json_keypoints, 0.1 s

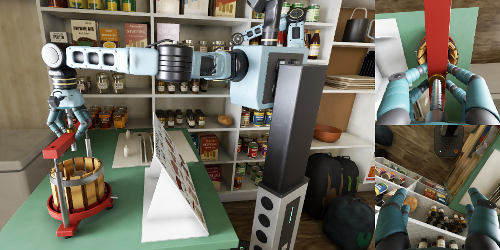R 376 -165 358, 0 0 -100, 0 100 0, 112, tips 19 -66 131, 19 66 131, -19 66 131, -19 -66 131. L 181 727 267, 0 0 -100, 52 86 0, 25, tips 19 20 130, 19 -21 130, -19 -21 130, -19 20 130. Base. Camera -519 825 507, 76 -57 -31, -59 -81 3
{"right": {"points": [376.1, -164.8, 478.3, 375.9, -230.8, 358.3, 375.8, -99.1, 358.2], "thumb": [18.6, -65.9, 131.2], "index": [18.6, 65.7, 131.2], "middle": [-18.6, 65.7, 131.2], "ring": [-18.6, -65.7, 131.2]}, "left": {"points": [181.4, 727.2, 387.3, 193.0, 746.5, 267.3, 169.7, 707.9, 267.3], "thumb": [18.6, 20.0, 129.6], "index": [18.6, -21.3, 130.4], "middle": [-18.6, -21.2, 130.3], "ring": [-18.6, 20.1, 130.3]}, "base": [0.0, 0.0, 0.000]}

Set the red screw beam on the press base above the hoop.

{"right": {"points": [376.0, -165.9, 478.1, 375.7, -231.7, 358.1, 375.7, -100.0, 358.2]}, "left": {"points": [181.4, 725.9, 385.3, 189.1, 739.0, 265.3, 173.6, 713.2, 265.3], "thumb": [18.6, -4.5, 117.3], "index": [18.6, 17.6, 107.4], "middle": [-18.6, 17.8, 106.3], "ring": [-18.6, -18.7, 106.4]}}
